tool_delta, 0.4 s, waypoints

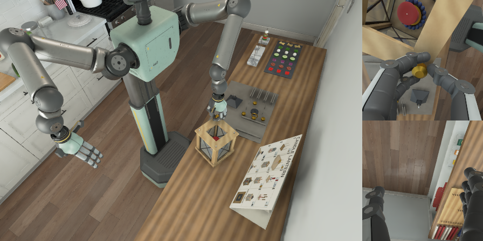R -448 765 414, 0 100 0, 97 -1 -25, 126, tips 0 -75 145, 23 74 147, 0 74 147, -23 74 147. L 140 968 754, 1 100 0, -86 1 51, 21, tips 0 16 144, 23 2 141, 0 -23 147, -23 -10 146. Base. Camera 1188, -5 80 60, 100 6 0

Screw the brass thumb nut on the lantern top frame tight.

R499500500m500500500r500500500 L494498447500500504517t500511501i500479504m500492499r500486500 B500500500
